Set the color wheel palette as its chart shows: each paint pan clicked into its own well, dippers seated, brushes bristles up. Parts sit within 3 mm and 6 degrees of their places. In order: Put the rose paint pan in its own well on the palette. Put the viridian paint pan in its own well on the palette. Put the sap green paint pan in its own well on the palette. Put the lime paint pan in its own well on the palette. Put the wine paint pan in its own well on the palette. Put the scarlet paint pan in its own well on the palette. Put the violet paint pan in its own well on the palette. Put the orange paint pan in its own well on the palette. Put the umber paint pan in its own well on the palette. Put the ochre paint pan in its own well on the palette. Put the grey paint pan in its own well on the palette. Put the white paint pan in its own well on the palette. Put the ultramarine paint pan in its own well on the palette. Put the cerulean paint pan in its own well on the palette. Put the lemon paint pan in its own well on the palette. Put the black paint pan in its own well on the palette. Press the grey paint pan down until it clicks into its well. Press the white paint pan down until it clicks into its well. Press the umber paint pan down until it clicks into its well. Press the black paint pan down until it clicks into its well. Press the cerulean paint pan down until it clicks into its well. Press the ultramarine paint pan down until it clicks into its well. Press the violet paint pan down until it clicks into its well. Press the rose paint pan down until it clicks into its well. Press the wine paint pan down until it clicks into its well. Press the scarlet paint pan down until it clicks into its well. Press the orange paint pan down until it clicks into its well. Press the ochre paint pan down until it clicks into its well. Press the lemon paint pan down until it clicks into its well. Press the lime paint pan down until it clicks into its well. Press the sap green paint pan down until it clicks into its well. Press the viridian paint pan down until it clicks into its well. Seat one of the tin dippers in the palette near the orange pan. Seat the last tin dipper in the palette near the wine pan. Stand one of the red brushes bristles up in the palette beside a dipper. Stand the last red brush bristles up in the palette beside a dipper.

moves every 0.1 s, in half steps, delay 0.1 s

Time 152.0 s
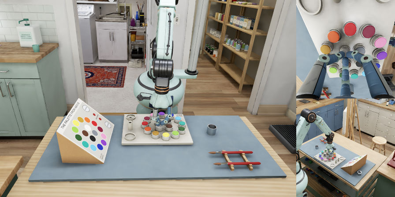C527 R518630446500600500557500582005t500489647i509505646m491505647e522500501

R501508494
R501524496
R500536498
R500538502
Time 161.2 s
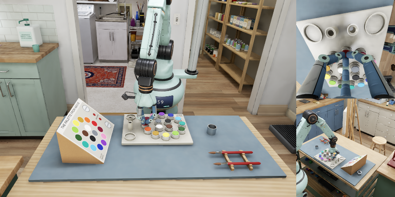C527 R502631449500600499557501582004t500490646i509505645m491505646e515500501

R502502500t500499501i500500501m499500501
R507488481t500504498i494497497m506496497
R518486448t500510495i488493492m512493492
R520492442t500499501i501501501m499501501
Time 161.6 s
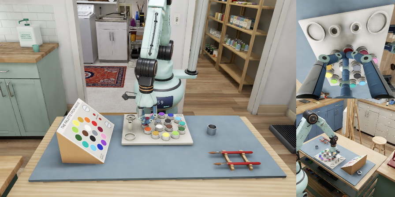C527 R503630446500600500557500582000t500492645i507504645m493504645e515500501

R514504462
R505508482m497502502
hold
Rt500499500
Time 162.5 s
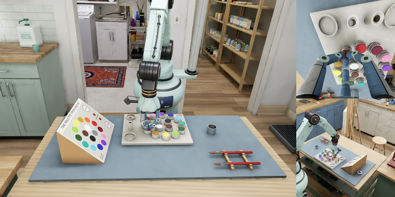C527 R505631439500600500557500582005t500489647i509505646m491505646e516504496

R500532500m499500501
R500512500t500503499i497498499m503498499
R505494497t500505498i495497498m505496498
R528486476
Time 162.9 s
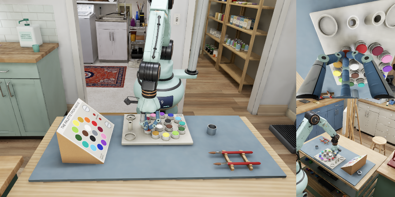C527 R505631439500600500557500582005t500489646i509505645m491506645e516504496

R548486458t500498501i502501502m498501502
R541498466
R521512481
R507528493
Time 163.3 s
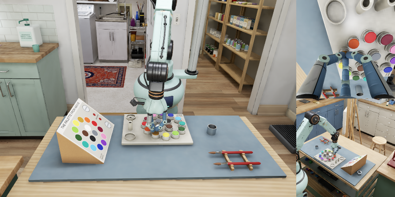C527 R513629432500600500557500582003t500490646i508505646m492505646e519506494

R502538498
R500536500m498501501
R500530502i503502502m497502502
R500512502m496502503
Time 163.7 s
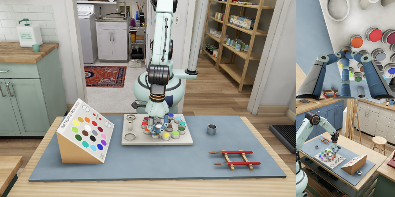C527 R514632431500600499557501582002t500489646i508504645m493504645e520507492

R506492501t500503499i499500500m501499500
R535484493t500508496i492496496m507496496
R564486487t500510495i489494493m511494493
R554498490t500498501i502502502m497502502
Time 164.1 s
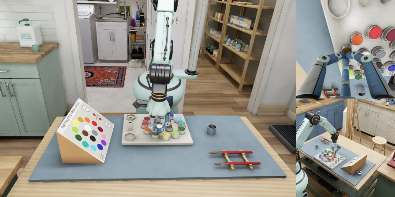C527 R517630431500600500557500582000t500491645i507504645m493504645e521507493

R527512494
R508528497i503502502m497502502
R502538500
R500536502
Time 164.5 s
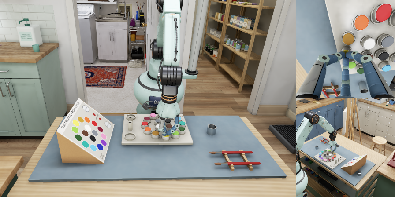C527 R524631429500600500557500582003t500490646i508505646m492505646e525508491

R502530500t500498502i502501502m497501502
R502512500t500501500i498498499m502498499
R508492503t500506498i492495496m508495496
R536486513t500511494i486492491m514491491
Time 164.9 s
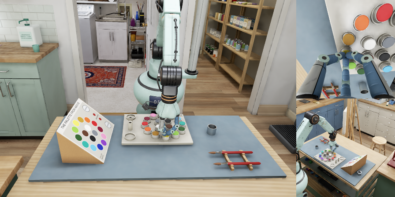C527 R524631429500600500557500582002t500491645i508505645m493505645e525508491

R562486521t500497502i503502502m497502502
R550498517t500496502i503502502m496502502
R527510508
R508528503
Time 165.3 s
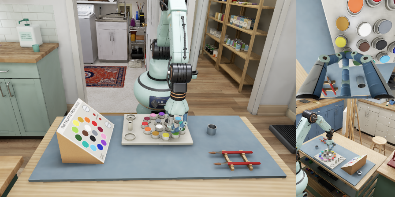C527 R533629432500600500557500582001t500491646i507504645m493504645e529506494

R502538500
R500536502
R500532502
R500512502t500503499i498498499m503498499
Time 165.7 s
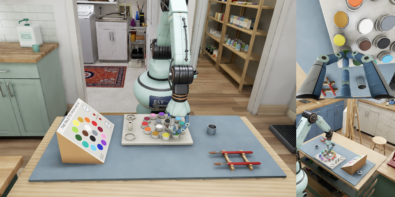C527 R535631432500600499557501582005t500489646i509505645m491506645e529507493

R503494507t500505498i495497498m505497498
R524486528
R544486549t500500501i502502502m498501502
R536498542i503502502
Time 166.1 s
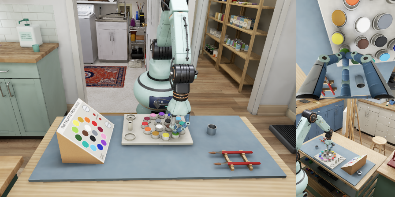C527 R536630434500600500557500582001t500491646i507504645m493504645e530505495

R519510521t500498501
R505528507
R502540500
R500536502
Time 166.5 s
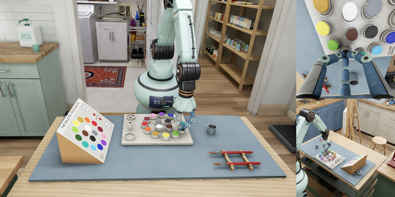C527 R542631441500600500557500582005t500489647i509505646m491505646e532503498

R500530502m497501502
R500512502t500504498i498499499m502498499
R500492502t500509496i492496496m508495496
R500488502t500514493i487493492m513492492
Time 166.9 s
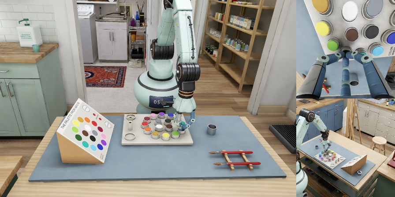C527 R542631441500600499557500582004t500488647i508504645m492505645e532503497

Rt500511494i489494493m511494493
Rt500497502i503502503m496502503
Rt500496502
hold
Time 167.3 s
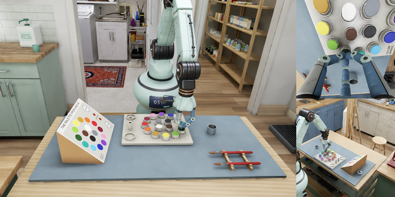C527 R542630441500600500557500582000t500493645i506503644m494503644e532502498

hold
R507496535
R515494567
R512500556
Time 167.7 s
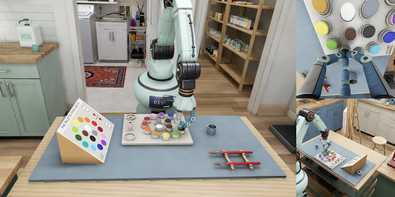C527 R543630444500600500557500582005t500489647i509505647m491505647e532501500

R506512529
R503528508
R500538500
R500538502
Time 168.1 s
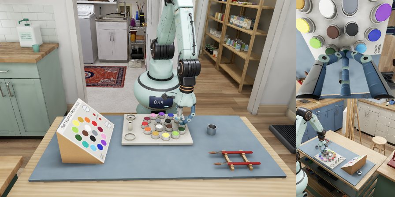C527 R545631452500600500557500582004t500489647i508504646m492505646e533499503

R500530502i502502502
R500512502t500501500i503502502m498501502
R498492502i504503503m497501503
R498490502
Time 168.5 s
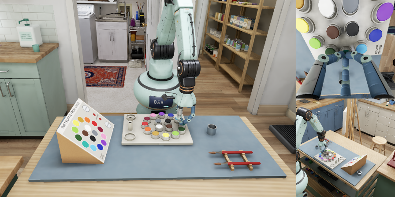C527 R545631452500600499557501582003t500488647i507504645m492505645e533499503

R500492500i501501501
Rm500500499
Ri499499499m501500499
Rt500494500i504502499m496502499
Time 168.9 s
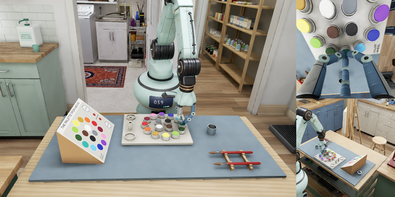C527 R545630452500600500557500582007t500489647i511506647m489506648e533498504

R502494498500504500500t500483500i514508499m486509500
R506488499500508500500t500477500i520511500m480512500
R516486498500516500500
R527484496500526500500
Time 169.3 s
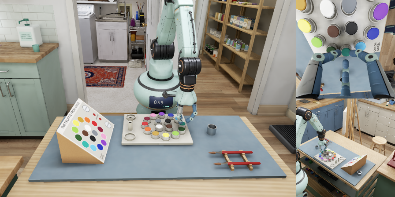C527 R545628452500600500560500580032t500475647i521512646m479512647e533498505

R539484494500534500500
R550486491500536500500
R556492490500536500500
R558494490500538498500
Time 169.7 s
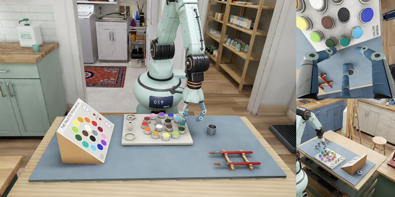C527 R553625450500600500577500564053t500465647i530517647m470518647e536497506

R558496490500538498500
R558498490500538500500
R558504490500538500500
R554508492500538498500
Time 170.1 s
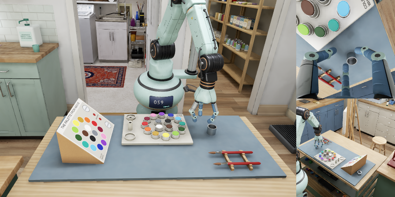C527 R566624448499600500592500540054t500465647i530517647m470518647e541500504

R544510492500536498500
R533512493500532500500
R523514497500526500500
R512514500498518498500
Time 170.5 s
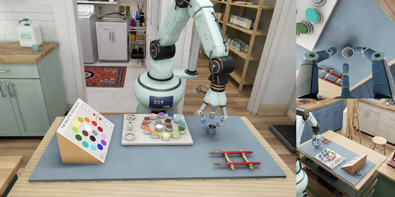C527 R575626447500600500599500517054t500465647i530517647m470518647e546503501

R502508498
R498504500500502500500
R500502500
hold
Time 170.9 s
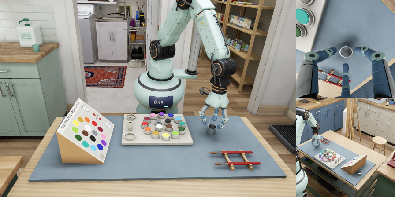C527 R577628446500600500600500505054t500465647i530517647m470518647e547504501

hold
hold
R500516500
R500532500
